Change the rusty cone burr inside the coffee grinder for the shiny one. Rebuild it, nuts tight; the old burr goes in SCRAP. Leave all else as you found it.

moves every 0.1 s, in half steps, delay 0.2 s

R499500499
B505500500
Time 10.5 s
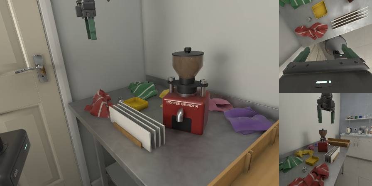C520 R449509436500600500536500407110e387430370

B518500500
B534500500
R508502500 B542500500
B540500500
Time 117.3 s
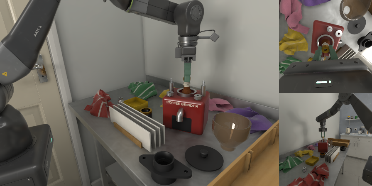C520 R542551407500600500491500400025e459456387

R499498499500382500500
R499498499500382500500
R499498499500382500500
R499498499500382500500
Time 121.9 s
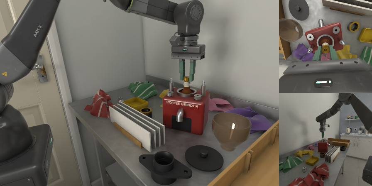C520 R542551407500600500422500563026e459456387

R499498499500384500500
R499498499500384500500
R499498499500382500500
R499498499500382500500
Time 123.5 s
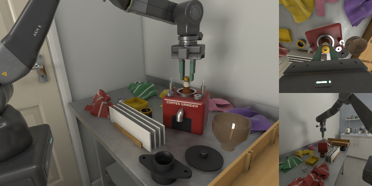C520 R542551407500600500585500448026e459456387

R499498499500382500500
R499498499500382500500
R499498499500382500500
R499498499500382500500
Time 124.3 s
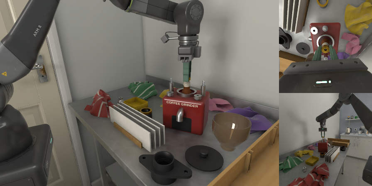C520 R542551407500600500532500595026e459456387

R499498499500538500500
R497498500500592500500
R497498500500614500500
R497498500500618500500
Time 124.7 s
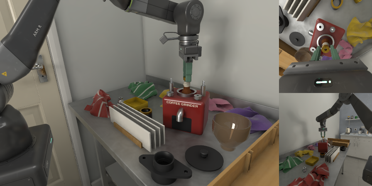C520 R542551407500600500512500599033e459456387

R499498499500618500500
R499498499500618500500
R499498499500618500500
R497500500500618500500
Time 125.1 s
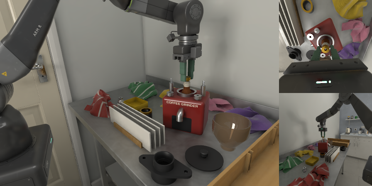C520 R542551407500600500584500554033e458456387

R497500500500616500500
R497498500500616500500
R499498499500618500500
R499498499500618500500
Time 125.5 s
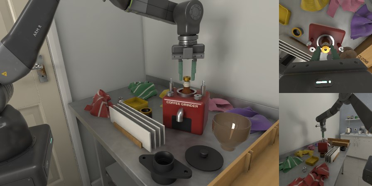C520 R542551407500600500595500468033e458456387

R499498499500618500500
R499498499501618499500
R497498500501618499500
R497498500500618500500
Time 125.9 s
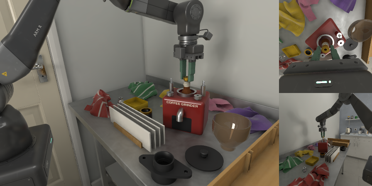C520 R542551407500600500534500406033e459456387

R499500499500618500500
R499500499500618500500
R499498499500618500500
R499498501501616499500
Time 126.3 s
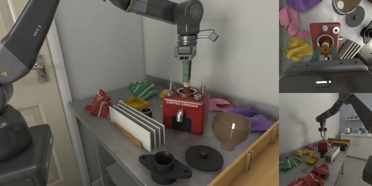C520 R542551407500600500448500415033e459456387

R497498500501616499500
R499498499500618500500
R499498499500618500500
R499498499500610500483
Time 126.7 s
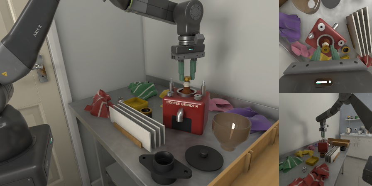C520 R542551408500600500401500487033e458456387

R497498500500574500500
R497498500500534500500
hold
R499500499500502500500
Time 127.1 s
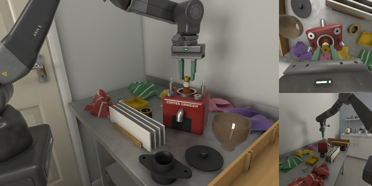C520 R542551407500600500419500559026e459456387

hold
hold
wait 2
R499500499500450500500
R499498499500400500500
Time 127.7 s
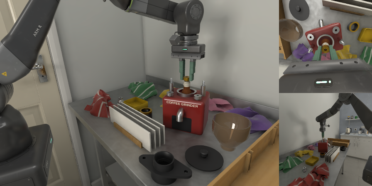C520 R542551407500600500422500563025e459456387

R497498500500384500500
R497498500500384500500
R497498500500382500500
R497498500500382500500
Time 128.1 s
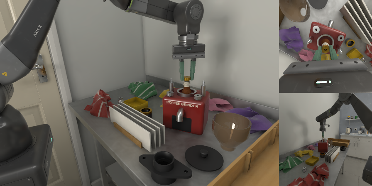C520 R542551407500600500400500498025e459456387

R497498500500382500500
R497498500500382500500
R497498500500382500500
R497498500500382500500
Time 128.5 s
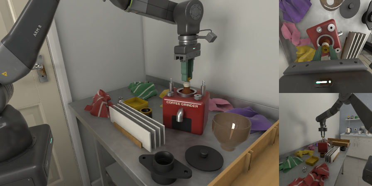C520 R542551407500600500439500420025e458456387

R497498500500382500500
R497498500500382500500
R499498499500382500500
R499498499500382500500
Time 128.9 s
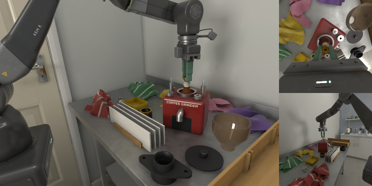C520 R542550407500600500524500403025e458456387

R499498499500382500500
R499498499500382500500
R499498499500384500500
R499498499500384500500
